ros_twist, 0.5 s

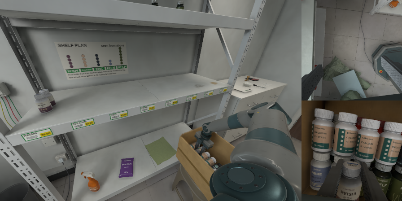R 332 -733 331, 8 5 -100, -96 26 -7, 37. L 504 549 1105, 0 0 -100, 0 -100 0, 128. Base. Head -40 28. Camera 123 -60 1107, 68 -57 -46, -64 -77 0

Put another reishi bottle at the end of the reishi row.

right_twist: {linear: {x: -0.003, y: -0.012, z: 0.072}, angular: {x: 0.00, y: 0.00, z: 0.00}}
right_gripper: {position: 0.000}
left_twist: {linear: {x: 0.000, y: 0.000, z: 0.000}, angular: {x: 0.00, y: 0.00, z: 0.00}}
left_gripper: {position: 0.128}
cmd_vel: {linear: {x: 0.000, y: 0.000}, angular: {z: 0.000}}
head: {pan: 0.00, tilt: 0.00}
